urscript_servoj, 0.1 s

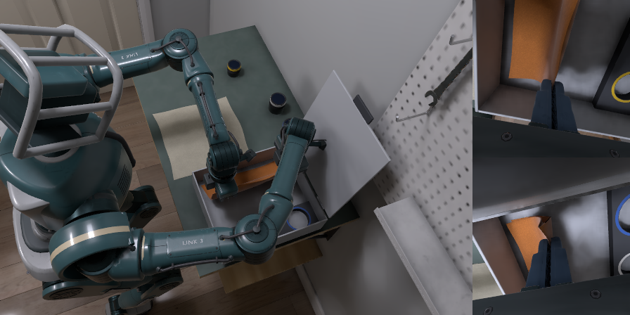R joints 94 18 -96 68 -85 87 -130, 559 -91 83, 0 0 -100, 0 -100 0, 2. L joints 99 -2 -99 93 99 -82 93, 361 -94 83, 0 1 -100, 0 -100 -1, 2. Torso joints 314. Base. Camera 164 -510 1119, 24 42 -87, 93 -36 7
servoj([1.6362, 0.3182, -1.6808, 1.1886, -1.4754, 1.5098, -2.2756]) # right
rq_move(250) # right
servoj([1.7288, -0.0273, -1.7202, 1.6160, 1.7259, -1.4231, 1.6170]) # left
rq_move(249) # left
set_torso([0.314])
set_base([0.000, 0.000, 0.0000])

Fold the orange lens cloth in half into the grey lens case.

servoj([1.6059, 0.3744, -1.6953, 1.2185, -1.4972, 1.4764, -2.2925]) # right
rq_move(255) # right
servoj([1.6869, -0.1028, -1.7427, 1.5369, 1.6947, -1.4002, 1.6166]) # left
rq_move(255) # left
set_base([0.000, 0.000, -0.0001])
